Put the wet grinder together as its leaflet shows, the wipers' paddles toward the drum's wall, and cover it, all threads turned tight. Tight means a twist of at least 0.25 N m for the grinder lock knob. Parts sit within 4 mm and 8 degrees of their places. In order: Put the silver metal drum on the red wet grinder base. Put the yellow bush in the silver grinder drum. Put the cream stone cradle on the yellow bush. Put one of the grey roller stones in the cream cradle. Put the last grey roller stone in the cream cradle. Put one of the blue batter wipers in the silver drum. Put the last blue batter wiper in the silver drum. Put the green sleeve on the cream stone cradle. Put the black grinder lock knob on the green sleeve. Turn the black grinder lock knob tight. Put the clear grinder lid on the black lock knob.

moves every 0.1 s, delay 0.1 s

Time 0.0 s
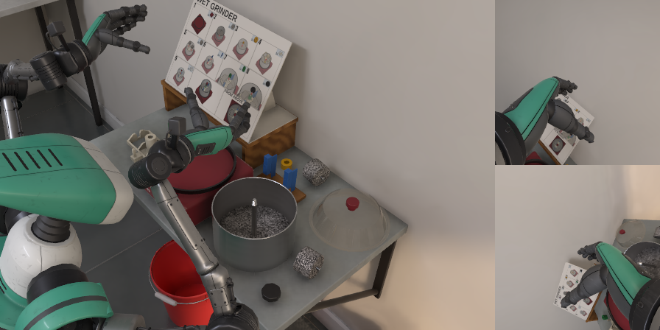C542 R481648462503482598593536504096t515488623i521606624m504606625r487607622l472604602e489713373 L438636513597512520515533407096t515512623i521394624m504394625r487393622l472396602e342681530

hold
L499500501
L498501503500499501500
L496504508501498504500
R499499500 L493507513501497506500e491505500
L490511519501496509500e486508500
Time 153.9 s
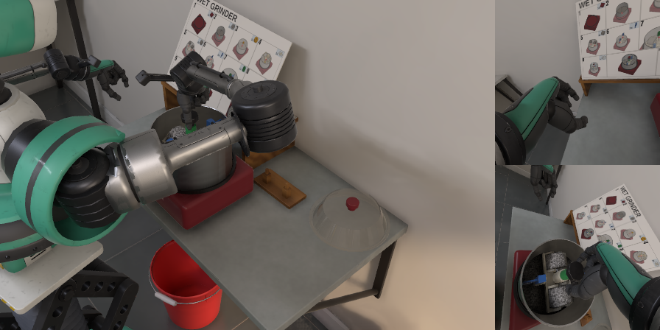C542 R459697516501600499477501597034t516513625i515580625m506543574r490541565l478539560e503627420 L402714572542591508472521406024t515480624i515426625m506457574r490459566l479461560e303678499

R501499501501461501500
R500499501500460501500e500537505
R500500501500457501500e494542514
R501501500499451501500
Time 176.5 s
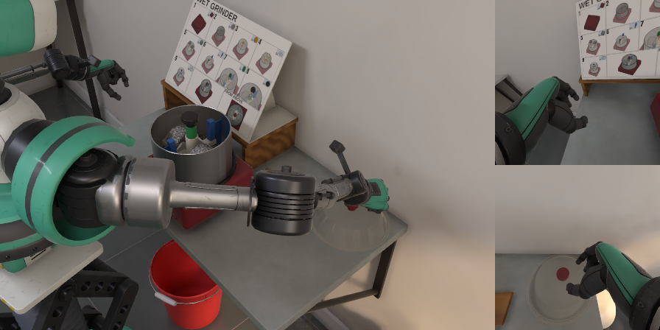C542 R565734480486590542595500531030t515516625i516577625m507544574r490540566l479539559e509646392 L402714572542591508472521406024t515480624i515426625m506457574r490459566l479461560e303677499

R497514513
R496517512
R498516510t500503500i500497500
R498514507t500505500i500495500
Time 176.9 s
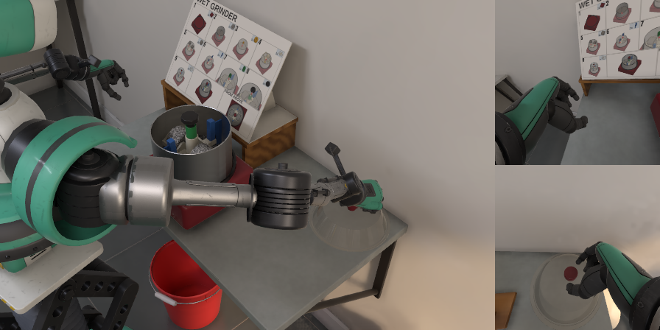C542 R564741484486590542595500531029t515516625i516577625m507544574r490540566l479539559e508650398 L402714572542591508472521406024t515480624i515426625m506457574r490459566l479461560e303677499

R498510505t500505500
R499505502t500505500i500495500
Rt500504500i500495500
Rt500504500i499500500
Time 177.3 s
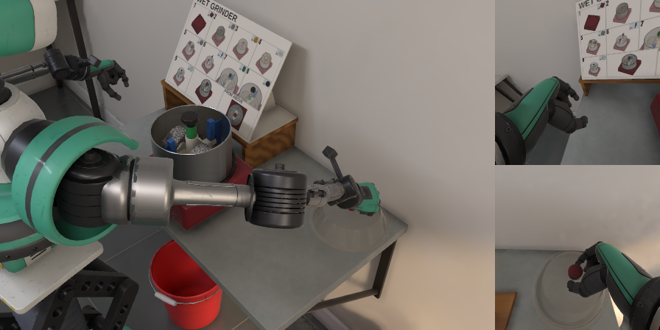C542 R564744486486590542595500531021t515522625i515572626m507544574r490540566l479539559e508653400 L402714572542591508472521406024t515480624i515426625m506457574r490459566l479461560e303677499

R500500500t500505500
Rt500505500i500502500
Rt499501500i500498500
Rt500508498i501490498m500500499r500500499l500500499
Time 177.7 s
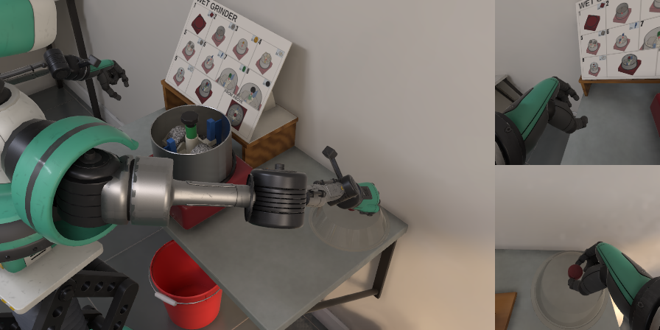C542 R563744486486590542595500531017t515526625i515572626m507544574r490540566l479539559e508653400 L402714572542591508472521406024t515480624i515426625m506457574r490459566l479461560e303677499

Rt501516495i502482495m500500497r500500497l500500497
Rt502521493i503478494
Rm500500497r500500497l501500497
Rm500500497r500500497
Rm500500497r500500497l501501498
Rm500500497r500500497l500500498
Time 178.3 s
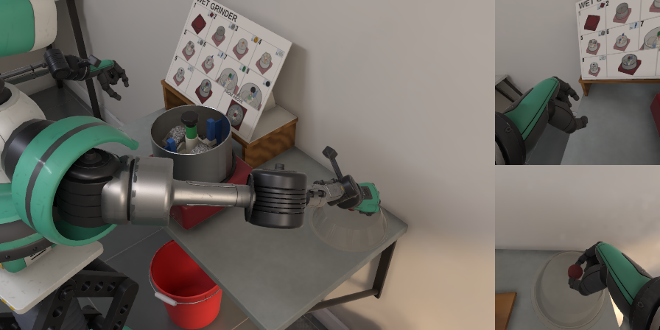C542 R564744486486590542595500531014t516527624i515569625m507544570r490540562l479539556e508653400 L402714572542591508472521406024t515480624i515426625m506457574r490459566l479461560e303677499

hold
R500498500m500500497r500501497l500500498
R500492499
R499484500m500500497l500501498
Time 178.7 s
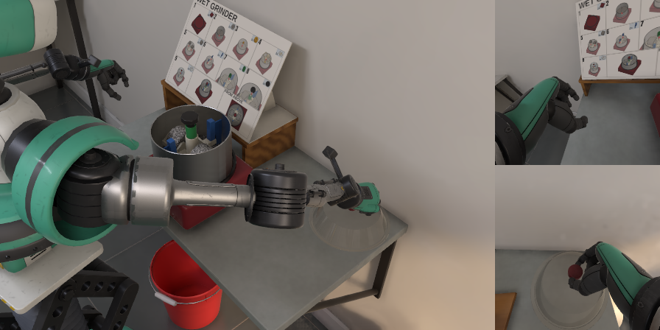C542 R564743486486590542595500531014t515527624i515569625m507544565r491540558l479540553e508653400 L402714572542591508472521406024t515480624i515426625m506457574r490459566l479461560e303677499

R496471501500499500500m500501498r499501499
R491461502500498500500e505476482
R485452504e505473480
R478450506500497500500r500501499l500501499
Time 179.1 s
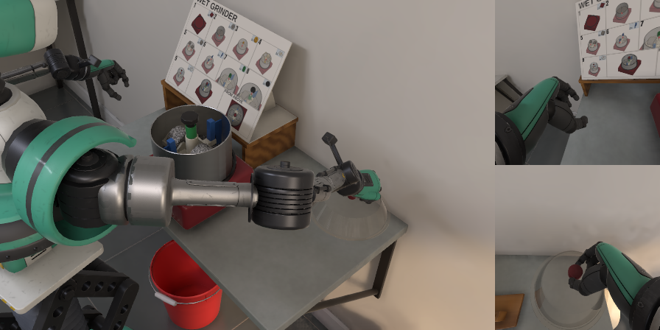C542 R562731486486590542595500532015t515528624i515570625m507545563r490541557l479541551e509647395 L402714572542591508472521406024t515480624i515426625m506457574r490459566l479461560e303678499

R473450508
R469452509500497501500
R466454510500496501500
R463457511500496501500e499484489
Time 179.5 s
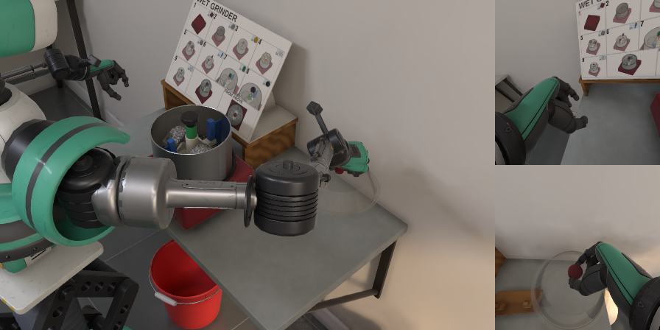C542 R549709490485590541593500536015t515528624i515570625m507545563r490542556l478541551e510637385 L402714572542591508472521406024t515480624i515426625m506457574r490459566l479461560e303678499

R460460512500496500500
R458462513500496500500
R456463513499496501500
R455465513499496501500
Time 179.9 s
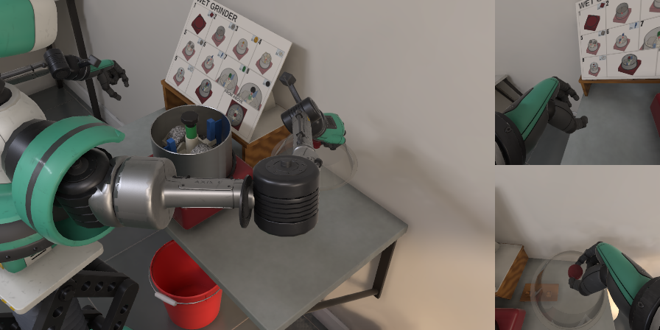C542 R532694495483590540592500540015t515528624i515570625m507545563r490542556l478541551e509632382 L402714572542591508472521406024t515480624i515426625m506457574r490459566l479461560e303678499

R453468514500496500500e498486507
R452470515500496500500e499485512
R452472515499496501500
R452473515499496501500
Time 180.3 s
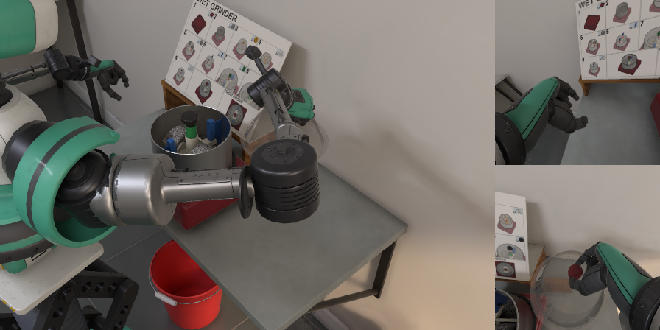C542 R516683500481590539590500544015t515528624i515570625m507545563r490542556l478541551e509628385 L402714572542591508472521406024t515480624i515426625m506457574r490459566l479461560e303678499

R451475514500496500500
R450477514500496500500
R449479515500496500500e496484525
R448482516500497500500e494482529
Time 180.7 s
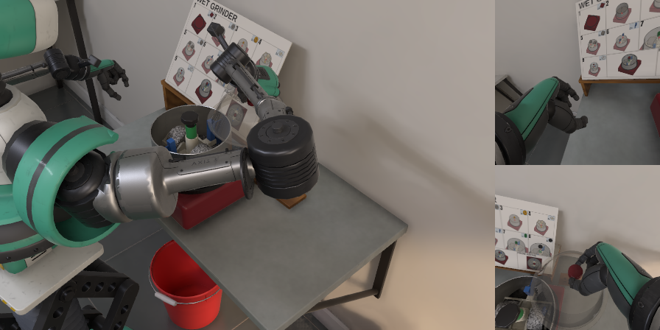C542 R496673506479590538587500549015t515528624i515570625m507545563r490542556l478541551e509623392 L402714572542591508472521406024t515480624i515426625m506457574r490459566l479461560e303678499

R448485516500497500500e492484532
R447490515500497501500e491488533
R449496515500497501500e488489536
R452504514500497500500
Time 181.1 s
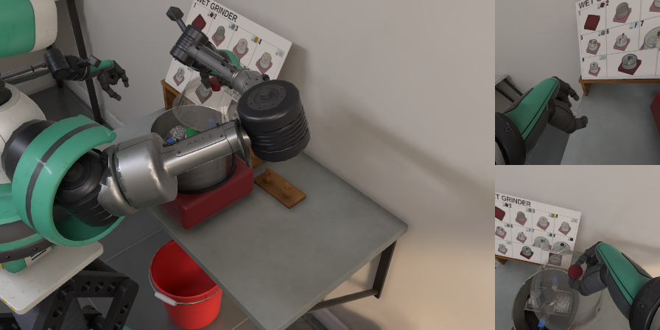C542 R471668513477590537585500553015t515528624i515570625m507545563r490542556l478541551e504616408 L402714572542591508472521406024t515480624i515426625m506457574r490459566l479461560e303678499

R461515511
R473522508
R486526504500499501500
R495526501
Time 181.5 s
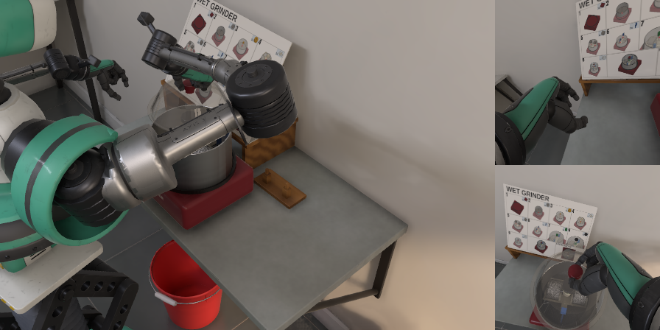C542 R459676517476590536584500555015t515528624i515570625m507545563r490542556l478541551e501618419 L402714572542591508472521406024t515480624i515426625m506457574r490459566l479461560e303678499

R499521500
R500513500e499502503
R500506500e499498501
hold
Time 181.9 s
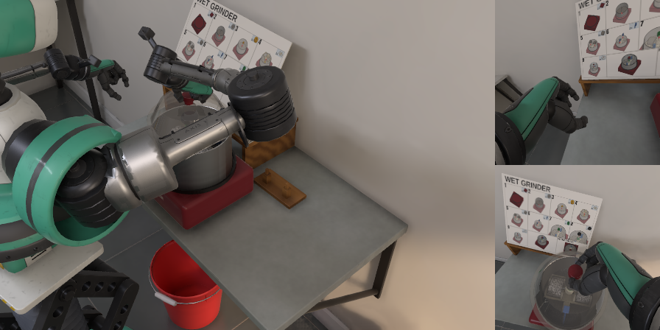C542 R459683517475590536584501555015t515528624i515570625m507545563r490542556l478541551e501620421 L402714572542591508472521406024t515480624i515426625m506457574r490459566l479461560e303678499

hold
hold
hold
hold
